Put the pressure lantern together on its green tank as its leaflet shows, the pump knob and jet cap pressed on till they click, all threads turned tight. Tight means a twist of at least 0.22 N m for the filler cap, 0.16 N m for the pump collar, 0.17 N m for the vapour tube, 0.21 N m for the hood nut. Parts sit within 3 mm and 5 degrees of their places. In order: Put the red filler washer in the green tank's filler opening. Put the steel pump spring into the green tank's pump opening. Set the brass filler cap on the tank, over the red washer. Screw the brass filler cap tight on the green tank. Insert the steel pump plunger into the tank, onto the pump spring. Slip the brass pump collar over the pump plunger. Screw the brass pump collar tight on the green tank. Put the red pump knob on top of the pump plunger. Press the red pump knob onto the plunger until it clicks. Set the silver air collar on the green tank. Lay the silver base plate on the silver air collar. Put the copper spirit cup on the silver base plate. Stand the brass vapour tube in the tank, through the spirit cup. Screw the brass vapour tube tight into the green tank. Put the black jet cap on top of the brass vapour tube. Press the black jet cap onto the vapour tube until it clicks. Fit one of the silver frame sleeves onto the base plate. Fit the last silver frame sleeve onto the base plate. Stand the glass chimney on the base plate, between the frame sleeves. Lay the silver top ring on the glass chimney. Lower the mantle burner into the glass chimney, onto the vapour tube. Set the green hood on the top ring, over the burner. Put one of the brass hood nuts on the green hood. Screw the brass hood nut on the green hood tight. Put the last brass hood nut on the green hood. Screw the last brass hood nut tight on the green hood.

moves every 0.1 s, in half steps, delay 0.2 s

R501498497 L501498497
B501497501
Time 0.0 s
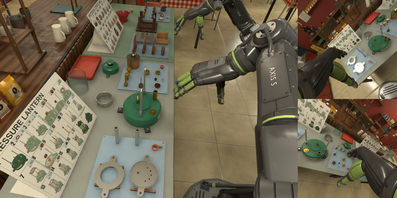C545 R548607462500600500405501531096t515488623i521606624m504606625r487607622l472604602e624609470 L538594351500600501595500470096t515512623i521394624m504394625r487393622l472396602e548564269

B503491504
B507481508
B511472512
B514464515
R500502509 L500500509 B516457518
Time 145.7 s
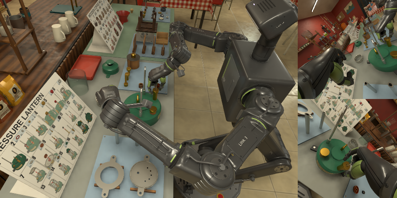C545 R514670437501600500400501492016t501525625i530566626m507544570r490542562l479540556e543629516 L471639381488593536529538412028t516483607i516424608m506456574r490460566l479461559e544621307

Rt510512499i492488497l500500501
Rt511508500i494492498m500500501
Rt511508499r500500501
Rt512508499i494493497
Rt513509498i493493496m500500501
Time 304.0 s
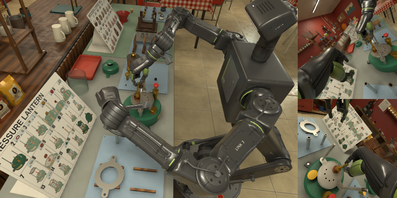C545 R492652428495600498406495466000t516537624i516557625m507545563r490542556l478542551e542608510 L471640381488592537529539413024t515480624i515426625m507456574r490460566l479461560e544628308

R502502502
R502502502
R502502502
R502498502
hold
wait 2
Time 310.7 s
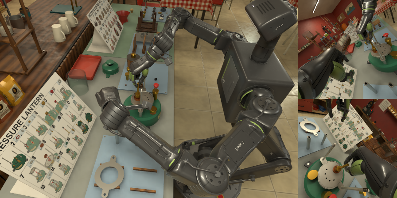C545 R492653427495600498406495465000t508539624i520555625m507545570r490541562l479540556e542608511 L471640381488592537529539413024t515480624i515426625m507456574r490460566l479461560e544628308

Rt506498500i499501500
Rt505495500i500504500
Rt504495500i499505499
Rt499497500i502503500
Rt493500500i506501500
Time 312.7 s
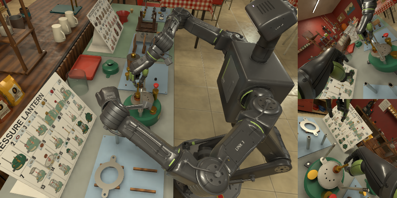C545 R492653428495600498406495465000t510539624i520555625m507545570r490541562l479540556e542608511 L471640381488592537529539413024t515480624i515426625m507456574r490460566l478461560e543628308

Rt505497500i499503500
Rt504495500i499505500
Rt500497500i500503500
Rt495499500i504502500
Rt490502500i508498500
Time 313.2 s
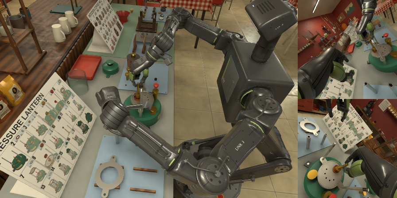C545 R492653428495600498406495466002t516535624i516559625m507545570r490541562l479540556e542608511 L471639381488592537529539413024t515480624i515426625m507456574r490460566l479461560e543628308

Rt490505500i510496500
Rt494506500i506495500
Rt501507500i500493499
Rt507510498i496490497
Rt509510498i495489497
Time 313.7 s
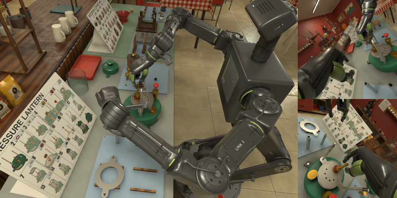C545 R492653428495600498406495466001t506536624i526558625m507545570r490541562l479540556e542608511 L471640381488592537529539413024t515480624i515426625m507456574r490460566l478461560e543628308

Rt509506499i496494498
hold
Rt509507498
Ri498493497
Rt510508497i497493497
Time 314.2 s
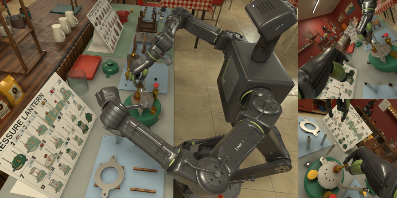C545 R492653428495600498406495465000t508540624i522554625m507545570r490541562l479540556e542608511 L471640381488592537529539413024t515480624i515426625m507456574r490460566l479461560e544628308

hold
Rt511509496i498492496
Ri499491496
Rt510511496
Rt505498500i498502500
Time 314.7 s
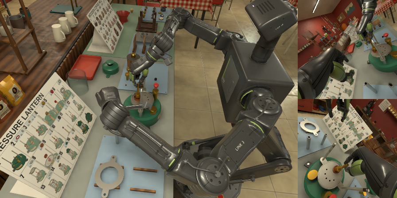C545 R492653427495600498406495465000t509538624i518556625m507545570r490541562l479540556e542608511 L471640381488592537529539413024t515480624i515426625m507456574r490460566l479461560e544628308

Rt505495500i499505500
Rt503495500i499505500
Rt498497500i503503500
Rt492500500i507500500
Rt490504500i510496500
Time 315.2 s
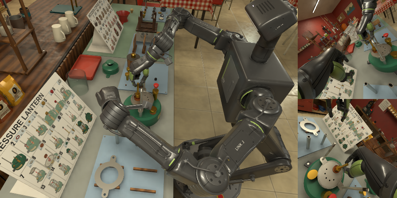C545 R492653428495600498406495465004t516534624i516560625m507545570r490541562l479540556e542608511 L471639381488592537529539413024t515480624i515426625m507456574r490460566l479461560e543628308

Rt492505500i508495500
Rt498507500i502494499
Rt505509499i497491498
Rt509511498i495489497
Rt509506499i496493498
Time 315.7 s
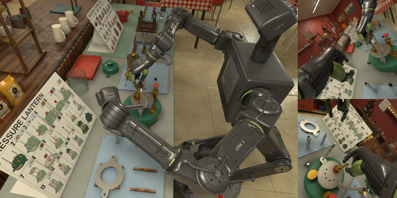C545 R492653428495600498406495466000t505538624i526556625m507545570r490541562l479540556e542608511 L471640381488592537529539413024t515480624i515426625m507456574r490460566l479461560e543628308

Rt509506499
hold
Rt509507498i497494497
Rt510508497i497493497
hold
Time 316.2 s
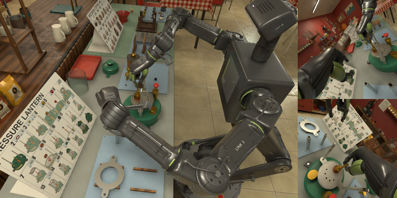C545 R492653428495600498406495465000t508540624i522553625m507545570r490541562l479540556e542608511 L471640381488592537529539413024t515480624i515426625m507456574r490460566l478461560e544628308

Rt510509496i498492496
Rt509510496i498491496
Rt509511496
Rt505499500i498501500
Rt505497500i499504500
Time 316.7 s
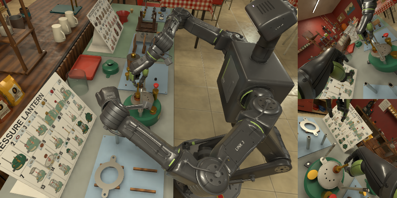C545 R492653428495600498406495465000t511538623i518556625m507545570r490541562l479540556e542608511 L471640381488592537529539413024t515480624i515426625m507456574r490460566l479461560e543628308

Rt504496500i499505500
Rt499497500i501504500
Rt494499500i505501500
Rt490502500i509498500
Rt490505500i509495500
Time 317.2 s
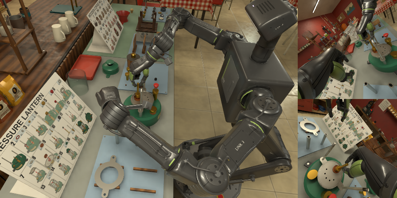C545 R492653428495600498406495466005t516533624i516561625m507545570r490541562l479540556e542608511 L471639381488592537529539413024t515480624i515426625m507456574r490460566l479461560e543628308

Rt495506500i505494500
Rt502508500i499492499
Rt508510498i496490497
Rt509510498i495490497
Rt509506499i497494498
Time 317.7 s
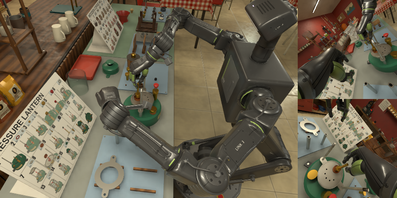C545 R492653428495600498406495466000t506539624i526555625m507545570r490541562l479540556e542608511 L471640381488592537529539413024t515480624i515426625m507456574r490460566l479461560e543628308

Ri497494498
Rt509507498i497494497
Rt509508497i497493496
Rt510508497i497493496
hold
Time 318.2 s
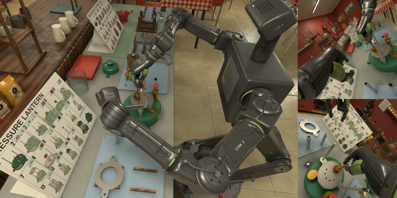C545 R492653428495600498406495465000t508540624i522554625m507545570r490541562l479540556e542608511 L471640381488592537529539413024t515480624i515426625m507456574r490460566l479461560e544628308

Rt511509497i498491497
hold
Rt509511496
Rt505507497i501493497
Rt504499499i500500499
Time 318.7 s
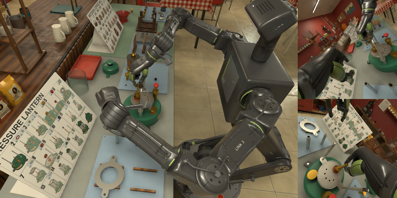C545 R492653428495600498406495466000t512538624i517556625m507545570r490541562l479540556e542608511 L471640381488592537529539413024t515480624i515426625m507456574r490460566l479461560e543628308

Rt504494500i499505500
hold
hold
Rt500499500i500502500
Rt499500500
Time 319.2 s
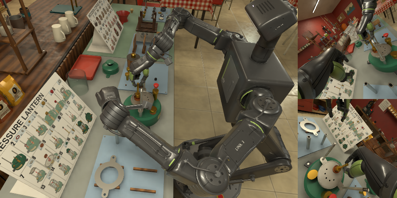C545 R492653428495600498406495465004t516533624i516560625m507545570r490541562l479540556e542608511 L471639381488592537529539413024t515480624i515426625m507456574r490460566l479461560e544628308

Rt500500501i500499500
Ri500500501m500500502r500500501l500500501
Rt500500501m499499504r500500502l500498503
Rt499500500
Rt499505500i500494500r500499503l501499503
Rt499506500i500493500
Ri501493500
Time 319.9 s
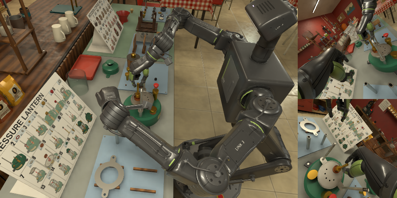C545 R492653428495600498406495466006t516532625i516562626m506544573r490541564l478539558e542608511 L471640381488592537529539413024t515480624i515426625m507456574r490460566l479461560e544628308

Rt500501499
Rt501506498i502492497r500500499l500501499
Rt501510496i502488495m501500497r500500497l500500497
Rt501511496
Rm500500497r500500497l501500497
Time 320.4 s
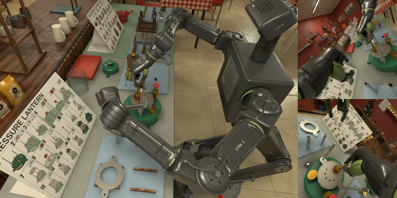C545 R492653428495600498406495466000t515536625i516557627m506544574r490540566l479539560e542608511 L471640381488592537529539413024t515480624i515426625m507456574r490460566l479461560e543628308

Rt501510497m500500497r500500497
Rm500500497l501501498
Rm500500497r500500497l500500498
hold
Rm500500497r500501497l500500498
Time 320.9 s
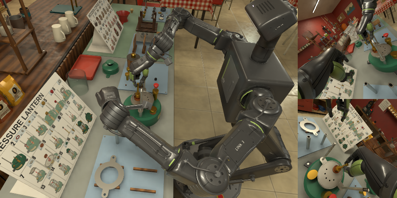C545 R492653428495600498406495466000t515537624i516557626m506544569r490540561l479539556e542608511 L471640381488592537529539413024t515480624i515426625m507456574r490460566l478461560e544628308

hold
hold
Rm500501497r500501498l500501499
hold
hold
Rr499501499l500501499
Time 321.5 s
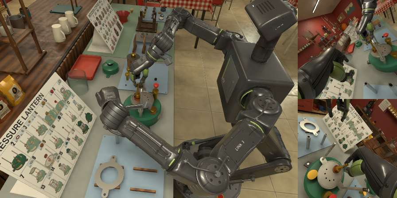C545 R492653428495600498406495466000t515537624i516557626m506545564r490541557l479540552e542608511 L471640381488592537529539413024t515480624i515426625m507456574r490460566l479461560e544628308

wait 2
Rt501506498i501494498m500500501r500499501l500499501
Rt500496500i500504500m500500502r501499502l500499502
Rt499495500i501504500m500500503r500499503l501499503
Rt495497500i504503500
Rt492501500i508499500m500500502r500500502
Rt491504500i509496500m500499502l500500501
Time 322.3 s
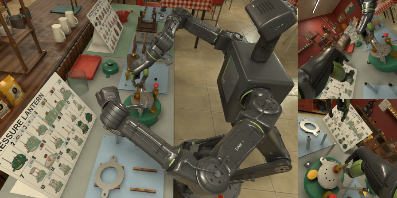C545 R492653428495600498406495466005t515533624i517560626m506545565r490541558l478540553e542608511 L471639381488592537529539413024t515480624i515426625m507456574r490460566l479461560e544628308

Rt494506500i506495500r500500502l500500501
Rt500507500i501494499l500500501
Rt506509499i496491498m500500501
Rt509510498i494489497l501500501
Rt510506499i496493498r500500501
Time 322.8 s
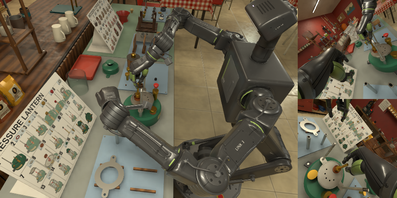C545 R492653428495600498406495466000t506540624i526554626m506544567r490541561l478540555e542608511 L471640381488592537529539413024t515480624i515426625m507456574r490460566l479461560e543628308

Ri497494498m500500501
hold
Rt509507498i497493497
Rt510508497
Ri497491496l500500501
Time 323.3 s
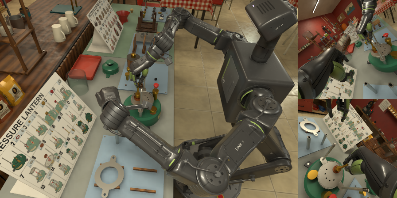C545 R492653428495600498406495465000t508540624i522553626m506544569r490541562l479540556e542608511 L471640381488592537529539413024t515480624i515426625m507456574r490460566l479461560e543628308

Rt510510496
Ri498490496
Rt509511496
Rt506499500i498501500
Rt505496500i499504500
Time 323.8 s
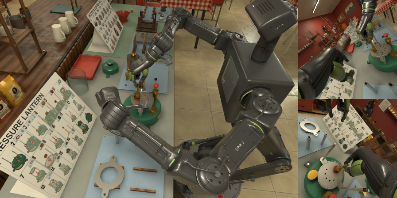C545 R492653427495600498406495465000t511537624i517556626m506544569r490541562l478540557e542608511 L471640381488592537529539413024t515480624i515426625m507456574r490460566l479461560e543628308

Rt504495500i499505500
Rt499497500i502503500
Rt493500500i506501500
Rt489504500i510497500
Rt490506500i509495500
